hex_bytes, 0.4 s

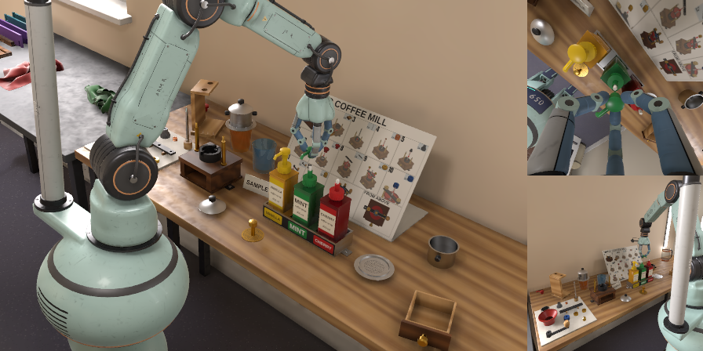R 142 780 1371, -1 100 0, 90 1 -44, 21, tips 0 -18 146, 15 9 146, -17 10 146. Base. Camera 1036, 1 53 85, 100 -3 0

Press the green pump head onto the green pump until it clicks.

80380494180080181EF5C800800800800800800800800800800800800
